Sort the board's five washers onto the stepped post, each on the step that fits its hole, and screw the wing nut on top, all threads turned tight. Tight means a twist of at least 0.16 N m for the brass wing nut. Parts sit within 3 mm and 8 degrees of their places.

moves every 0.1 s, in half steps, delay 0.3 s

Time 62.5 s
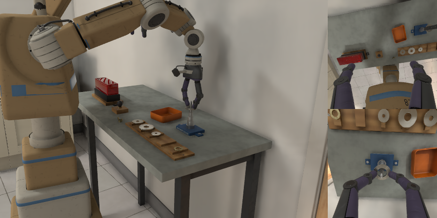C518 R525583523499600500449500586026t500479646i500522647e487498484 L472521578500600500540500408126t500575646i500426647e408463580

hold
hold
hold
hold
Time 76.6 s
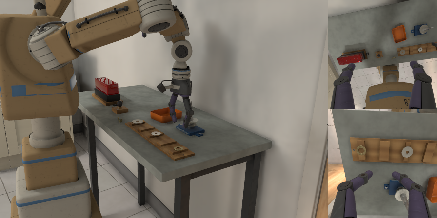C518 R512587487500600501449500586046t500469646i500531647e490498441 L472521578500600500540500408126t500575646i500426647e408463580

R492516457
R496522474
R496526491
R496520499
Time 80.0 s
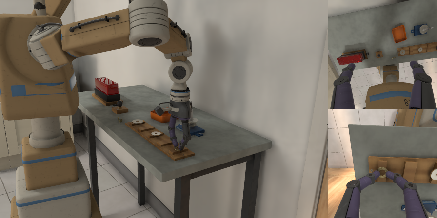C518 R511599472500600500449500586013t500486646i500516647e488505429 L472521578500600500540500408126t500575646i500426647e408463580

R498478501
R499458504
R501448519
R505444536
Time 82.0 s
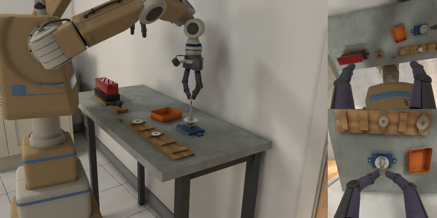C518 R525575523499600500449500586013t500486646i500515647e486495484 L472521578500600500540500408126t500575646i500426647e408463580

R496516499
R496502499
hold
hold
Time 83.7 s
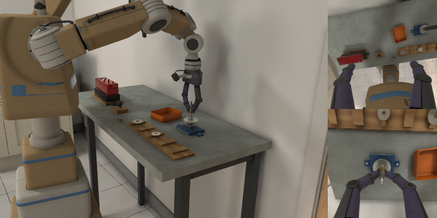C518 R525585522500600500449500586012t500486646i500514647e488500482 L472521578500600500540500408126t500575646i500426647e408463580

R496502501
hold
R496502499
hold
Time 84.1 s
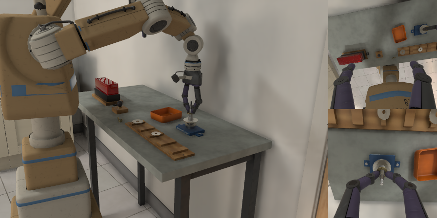C518 R525586522500600500449500586012t500486646i500514647e489501482 L472521578500600500540500408126t500575646i500426647e408463580

hold
hold
Rt500507497i500491496
R496498501t500501499i500497498
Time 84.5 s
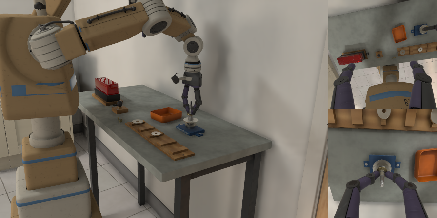C518 R525587522500600500449500586012t500486646i500514647e489501482 L472521578500600500540500408126t500575646i500426647e408463580

Rt500495500i500504500
Rt500493500i500507500
Rt500493501i500508501
Rt500496500
Rt500499500i500502500
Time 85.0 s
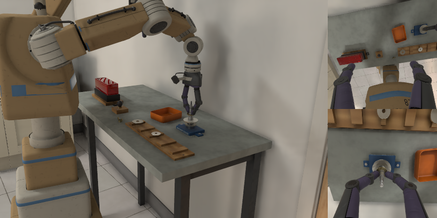C518 R525587523500600500449500586018t500482646i500516646e489501482 L472521578500600500540500408126t500575646i500426647e408463580

hold
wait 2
R493484496t500488500i500512500
R487472493t500486500i500514500
R473472485
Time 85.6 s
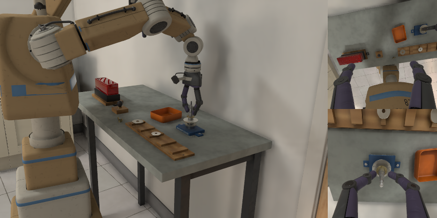C518 R525587523500600500449500586026t500478646i500521647e489501482 L472521578500600500540500408126t500575646i500426647e408463580

R458478479
R445484482
R435486489
R426496506
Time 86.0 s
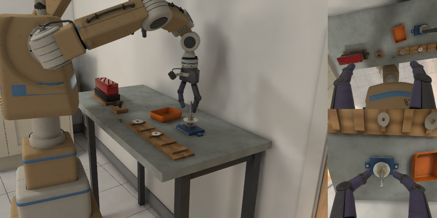C518 R520582520500600500449500586053t500465646i500534647e489497476 L472521578500600500540500408126t500575646i500426647e408463580

R424506524e495494511
R415512534e489490526
R410514539e490494532
R408514536e493506537
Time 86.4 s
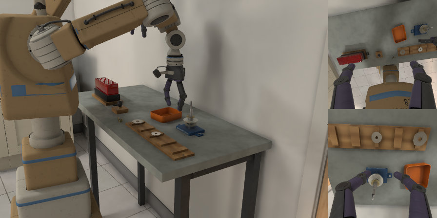C518 R505581521501600500449500586054t500464646i500535647e489494471 L472521578499600500540500408126t500575646i500426647e408463580

R408512536
R420510531
R433512526
R452522519
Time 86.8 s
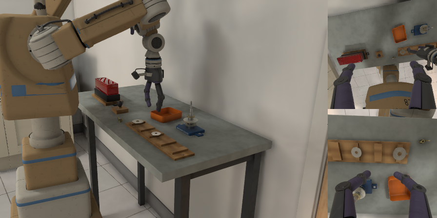C518 R485585529501600500449500586054t500464646i500535647e487494479 L472521578499600500540500408126t500575646i500426647e408463580

R468530512
R482532506
R494528500
R498516500
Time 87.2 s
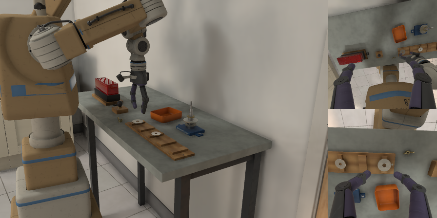C518 R474590533500600500449500586054t500464646i500535647e486498486 L472521578500600500540500408126t500575646i500426647e408463580

hold
hold
hold
hold
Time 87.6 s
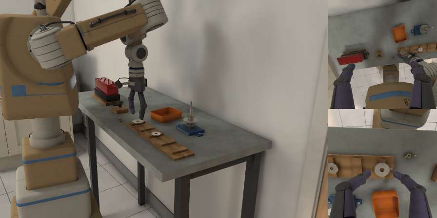C518 R474594534500600500449500586054t500464646i500535647e486501487 L472521578500600500540500408126t500575646i500426647e408463580

hold
R500498498
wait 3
R498506500t500505500i500495500
R498514500
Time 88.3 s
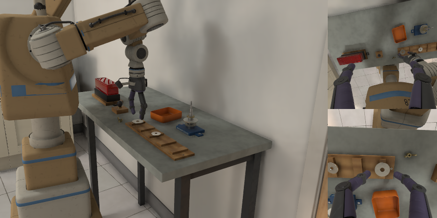C518 R474594534500600500449500586054t500464646i500535647e486501487 L472521578500600500540500408126t500575646i500426647e408463580

R498516501t500505500i500495500
R498514501t500505500i500495500
R498512500t500505500i500495500
R498506500t500505500i500495500
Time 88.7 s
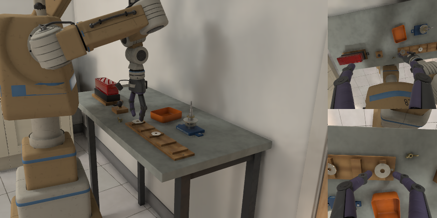C518 R474597534500600500449500586045t500469646i500531647e487503488 L472521578500600500540500408126t500575646i500426647e408463580

Rt500505500i500495500
Rt500505500i500495500
Rt500505500i500495500
Rt500505500i500495500
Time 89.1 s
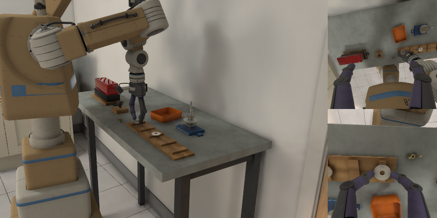C518 R474599534500600500449500586034t500475646i500525647e487504488 L472521578500600500540500408126t500575646i500426647e408463580

Rt500505500i500495500
Rt500502500i500499500
Rt500503499i500495498
Rt500506497i500489496
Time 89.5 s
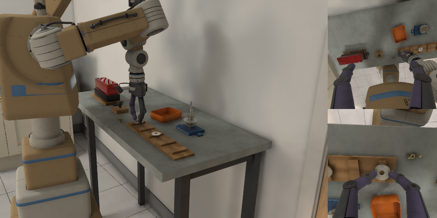C518 R474599534500600500449500586026t500479647i500522647e487504488 L472521578500600500540500408126t500575646i500426647e408463580

Rt500509496i500485495
hold
R498496500t500509497
R498480500
R500462498i500486495
R511452497
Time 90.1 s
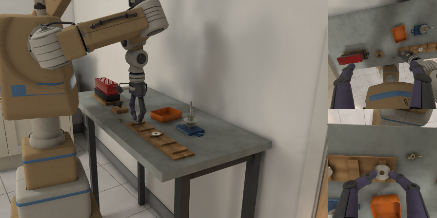C518 R474599534500600500449500586026t500479646i500522647e487504488 L472521578500600500540500408126t500575646i500426647e408463580

R527448492
R544446489e496462474
R562444485
R570442483
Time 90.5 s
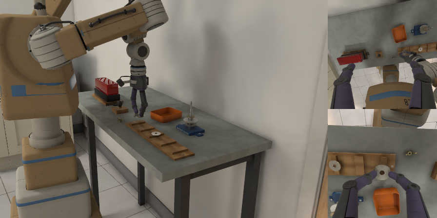C518 R477590533500600500449500586026t500479646i500522647e487498484 L472521578500600500540500408126t500575646i500426647e408463580

R570440483
R572438483
R572442483e482468499
R577446482499500498500
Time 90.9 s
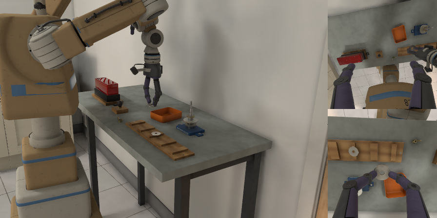C518 R492577530499600500449499586026t500479646i500522647e486490478 L472521578500600500540500408126t500575646i500426647e408463580

R581452482
R579472481
R572492483
R557516488
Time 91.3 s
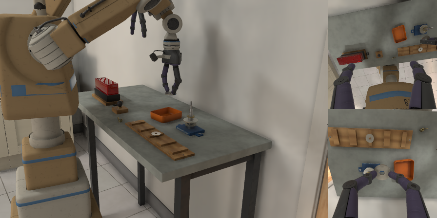C518 R510566526500600500449500586026t500479646i500522647e482485479 L472521578500600500540500408126t500575646i500426647e408463580

R540534490
R520550495
R504556499
R496546499
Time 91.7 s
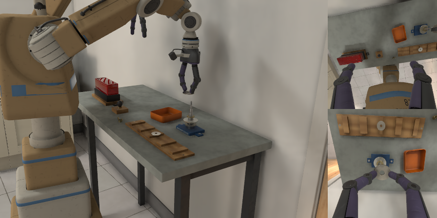C518 R524569523500600500449500586026t500479646i500522647e483490484 L472521578500600500540500408126t500575646i500426647e408463580

R496532499
R494518499
hold
hold
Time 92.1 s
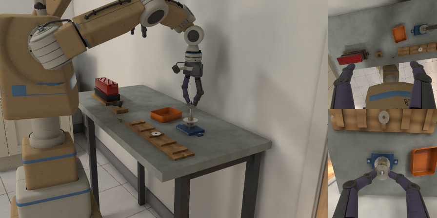C518 R525580522500600500449500586026t500479646i500522647e486496483 L472521578500600500540500408126t500575646i500426647e408463580

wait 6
R494498500
R494500500
R494502499
R496502499
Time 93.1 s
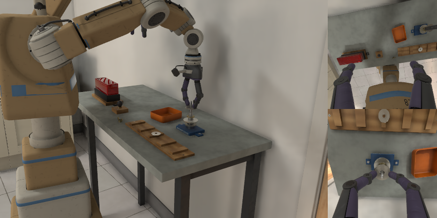C518 R525580522500600500449500586026t500479646i500522647e487496483 L472521578500600500540500408126t500575646i500426647e408463580

R496502499
R496502499
hold
R496502499
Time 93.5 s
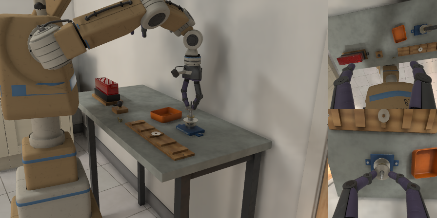C518 R524581522500600500449500586026t500479646i500522647e487497482 L472521578500600500540500408126t500575646i500426647e408463580

R496506499
R496508499
R496508499
R496506499
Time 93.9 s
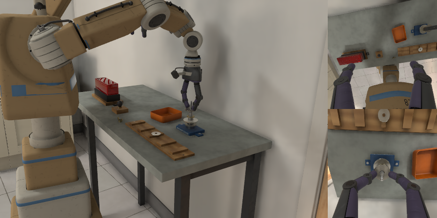C518 R524583522500600500449500586026t500479646i500522647e487498482 L472521578500600500540500408126t500575646i500426647e408463580

hold
hold
hold
Rt500508497i500488496
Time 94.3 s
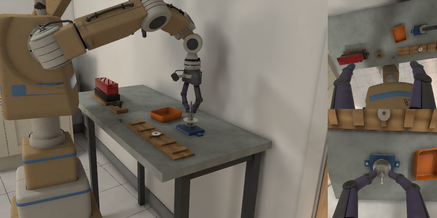C518 R524585522500600500449500586026t500479646i500522647e488499482 L472521578500600500540500408126t500575646i500426647e408463580

Rt500501499i500496498
Rt500493500i500505500
Rt500490500i500508500
Rt500490500i500510500
Rt500495500i500506500
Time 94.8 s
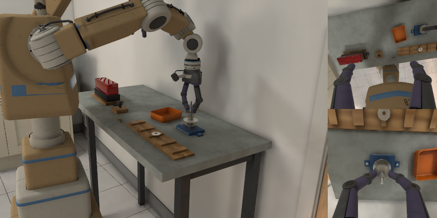C518 R524585522500600500449500586027t500478646i500522646e488499482 L472521578500600500540500408126t500575646i500426647e408463580

hold
hold
hold
hold
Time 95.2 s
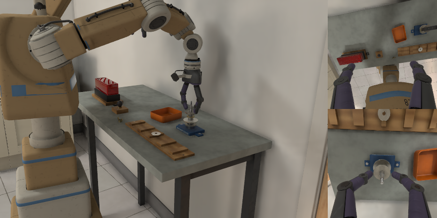C518 R524584522500600500449500586045t500469646i500530646e488499482 L472521578500600500540500408126t500575646i500426647e408463580

R494490499
R490478498
R480472491
R466474481
R448482470
R433490462
R425504456
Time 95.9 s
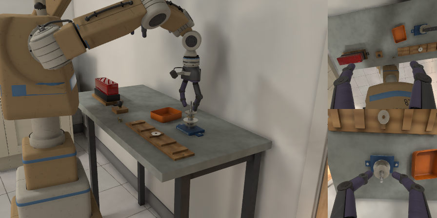C518 R522580521501600500449500586045t500469646i500530646e488494477 L472521578500600500540500408126t500575646i500426647e408463580

R419516453
R421524455
R428524459
R444528469
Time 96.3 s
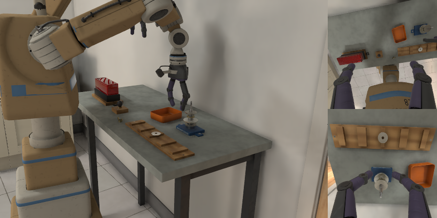C518 R507580512501600500449501586045t500469646i500530646e490493462 L472521578500600500540500408126t500575646i500426647e408463580

R460538479
R476540490
R489536495
R496524499
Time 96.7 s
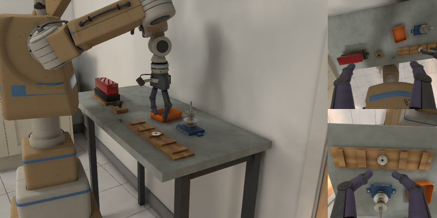C518 R494587504501600500449500586045t500469646i500530646e491496455 L472521578500600500540500408126t500575646i500426647e408463580

R498510501
hold
hold
hold
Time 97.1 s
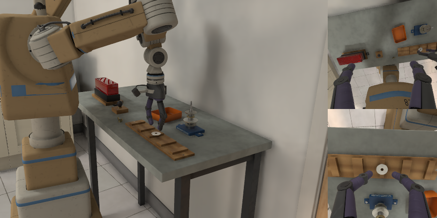C518 R492594503500600500449500586045t500469646i500530646e493500455 L472521578500600500540500408126t500575646i500426647e408463580

hold
hold
R500496502
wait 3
R496506501t500504500i500495500
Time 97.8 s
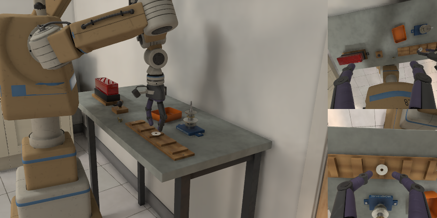C518 R492594503500600500449500586045t500469646i500530646e493500455 L472521578500600500540500408126t500575646i500426647e408463580

R496514499500498500500
R498516500t500504500
R498514501t500504500i500496500
R498510501t500504500i500496500
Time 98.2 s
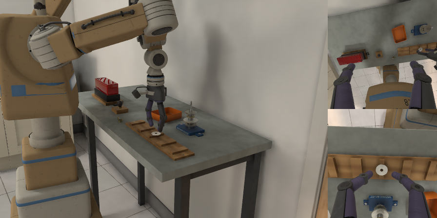C518 R492596503500600500449500586039t500472646i500527646e493502456 L472521578500600500540500408126t500575646i500426647e408463580

R498506501t500504500i500496500
Rt500504500i500496500
Rt500504500i500496500
Rt500504500i500496500
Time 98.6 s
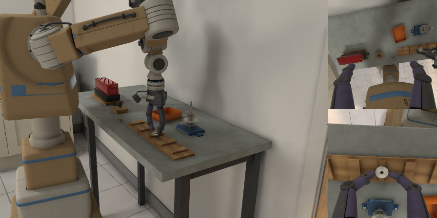C518 R492599503500600500448500586030t500476646i500523646e494504456 L472521578500600500540500408126t500575646i500426647e408463580

Rt500504500i500496500
Rt500504500i500496500
Rt500504500i500496500
Rt500504500i500496500
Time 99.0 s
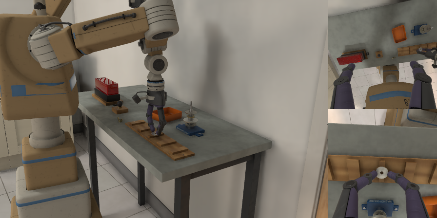C518 R492599503500600500448500586021t500481646i500519646e494504456 L472521578500600500540500408126t500575646i500426647e408463580

Rt500501500i500499500
Rt500504499i500494498
Rt500507497i500490496
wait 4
R498480500
R500462502
R507448506
